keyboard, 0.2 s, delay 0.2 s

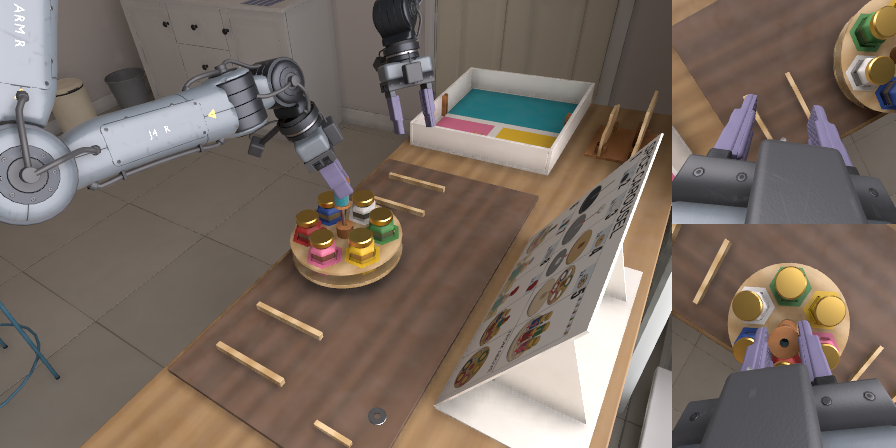R -39 459 696, 38 92 5, 15 -1 -99, 31. L 110 450 871, 12 91 -41, -96 0 -29, 56. Base. Camera 1402, -6 62 79, 99 10 0

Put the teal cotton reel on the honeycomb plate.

R> a1 f17 s1 l1 x15
